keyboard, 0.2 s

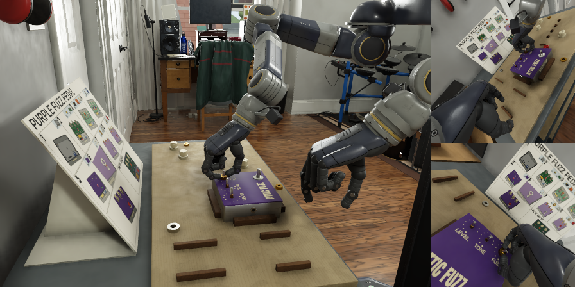R 21 350 718, 3 100 1, -96 3 -28, 3, tips 13 33 106, 19 59 108, 6 43 70, -10 40 62, -21 40 56. L 190 274 495, -2 100 1, 97 2 -25, 28, tips 15 -17 124, 15 -76 125, 6 -43 74, -10 -40 66, -21 -39 59. Base. Camera 405, 0 34 94, 100 -1 0

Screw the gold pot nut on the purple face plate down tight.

R> e14 x3 middle 0 0 -2 ring 0 0 -1 little 0 -1 -1 L> x1
